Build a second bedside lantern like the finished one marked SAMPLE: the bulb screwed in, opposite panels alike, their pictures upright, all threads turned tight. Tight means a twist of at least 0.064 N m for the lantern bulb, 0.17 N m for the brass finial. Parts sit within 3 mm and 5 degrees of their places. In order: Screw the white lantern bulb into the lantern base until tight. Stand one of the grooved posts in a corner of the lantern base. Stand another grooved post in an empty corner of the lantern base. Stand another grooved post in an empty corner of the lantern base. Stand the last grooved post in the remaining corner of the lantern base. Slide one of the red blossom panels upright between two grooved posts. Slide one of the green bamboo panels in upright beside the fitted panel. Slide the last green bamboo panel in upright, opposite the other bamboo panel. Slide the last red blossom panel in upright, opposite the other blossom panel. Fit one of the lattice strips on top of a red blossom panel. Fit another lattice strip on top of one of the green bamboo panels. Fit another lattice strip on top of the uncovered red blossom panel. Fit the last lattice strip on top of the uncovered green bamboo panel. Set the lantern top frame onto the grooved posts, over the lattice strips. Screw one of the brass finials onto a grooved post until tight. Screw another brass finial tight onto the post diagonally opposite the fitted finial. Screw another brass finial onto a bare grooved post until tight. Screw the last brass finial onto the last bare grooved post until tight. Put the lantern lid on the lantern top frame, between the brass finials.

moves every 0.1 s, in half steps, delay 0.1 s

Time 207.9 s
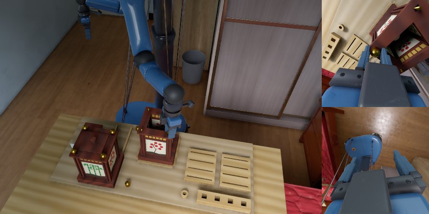C546 R388742640500600500478500598094e465701653 L510737436496600499459499591030e482695509

L500498500503390497500
L500498500504390499500
L500498500504392501500
L500500500502392500500
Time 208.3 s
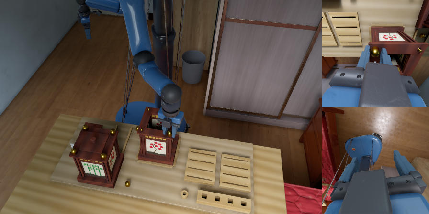C546 R388742640500600500478500598094e465701653 L510736436499600500404499529030e482695509

L500500500500390498500
L500500502500390498500
L500500502500390500500
L500500500500392500500
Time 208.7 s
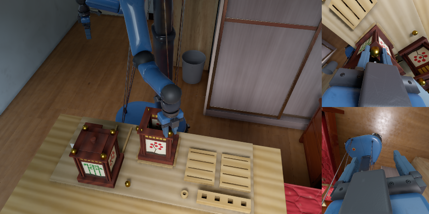C546 R388742640500600500478500598094e465701653 L510736436500600500415500448030e482695509

L500498500500392500500
L500498500500390500500
L500500500500390500500
L500500500500390500500
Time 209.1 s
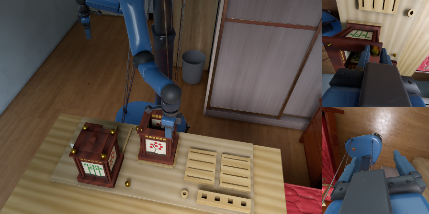C546 R388742640500600500478500598094e465701653 L510736436500600500482500402030e482695509

L500500500500390500500
L500500500500392500500
L500500500500392500500
L500500500500390500500
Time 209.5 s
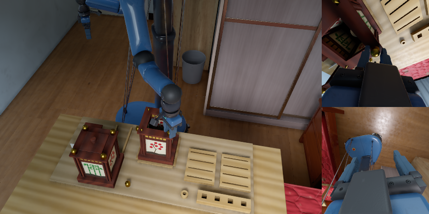C546 R388742640500600500478500598094e465701653 L510736436499600500561500421030e482695509

L500498500500390500500
L500498500502394500500
L500500500502416500500
L500500500500444498500
